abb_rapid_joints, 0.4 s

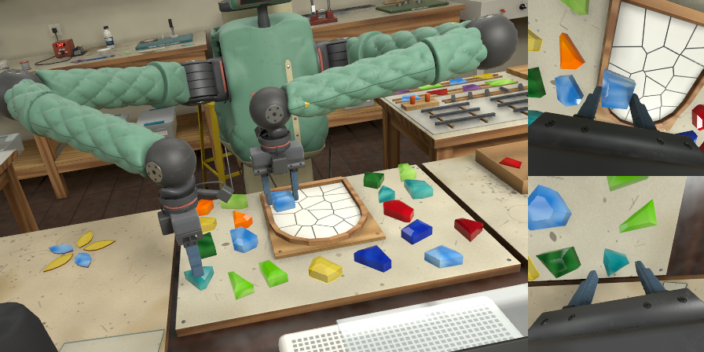R joints 112 48 -115 102 -78 79 -50, 793 -274 858, 0 0 -100, 99 17 0, 67. L joints 103 23 -97 112 100 -84 -92, 637 -74 875, -1 0 -100, 0 100 0, 49. Torso joints 480. Camera 1546 -165 1371, -90 6 -43, 13 98 -13
T_ROB_R: MoveAbsJ [111.8,48.1,-114.6,101.8,-77.8,79.2,-50.2], vmax, fine, tool0;
T_ROB_R: g_MoveTo 66.8;
T_ROB_L: MoveAbsJ [102.8,23.4,-97.1,112.3,99.9,-83.7,-92.3], vmax, fine, tool0;
T_ROB_L: g_MoveTo 49.0;
Set_torso [479.8];

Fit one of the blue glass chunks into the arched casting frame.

T_ROB_L: MoveAbsJ [102.2,23.4,-97.1,112.3,99.3,-83.8,-96.3], vmax, fine, tool0;
T_ROB_L: g_MoveTo 39.0;
